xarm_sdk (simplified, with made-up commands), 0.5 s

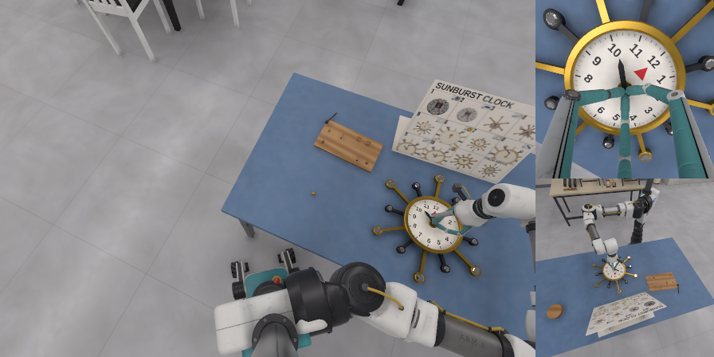R 164 -650 871, 0 -1 -100, -37 -93 0, 2, tips 0 -6 198, 8 4 198, -7 5 198. Base. Camera 131 -20 1756, 35 -8 -93, -22 -98 0
arm.set_servo_cartesian([164.1, -649.7, 871.2, 179.8, -0.3, -21.7])
arm.set_gripper_position(12)
arm.move_thumb(0.0, -6.0, 198.1)
arm.move_index(7.7, 4.0, 198.3)
arm.move_middle(-6.8, 4.6, 198.1)
base.move(0.0, 0.0, 0.0)

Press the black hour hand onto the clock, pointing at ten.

arm.set_servo_cartesian([184.9, -640.6, 893.9, 180.0, 0.1, -24.2])
arm.set_gripper_position(134)
arm.move_thumb(0.0, -19.8, 199.3)
arm.move_index(18.0, 10.4, 199.5)
arm.move_middle(-17.6, 10.3, 199.3)
